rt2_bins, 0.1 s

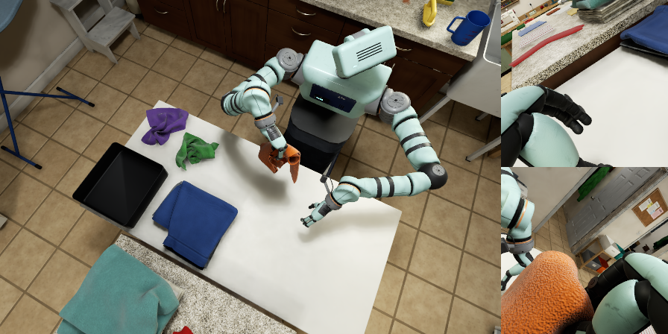R 549 -71 1191, 14 20 -97, 55 80 24, 6, tips 8 20 104, 18 38 104, 3 40 106. L 610 105 942, 1 -35 -94, -100 8 -4, 46, tips 13 -10 104, 18 -69 105, 3 -69 105. Base. Camera 927 10 2014, -34 -16 -93, -45 89 1

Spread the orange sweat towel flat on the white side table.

0 128 128 128 128 128 128 255 128 128 128 128 128 128 128 128 128 123 128 131 121 129 126 133 128 126 128 128 130 128 128 131 128 128 128 128
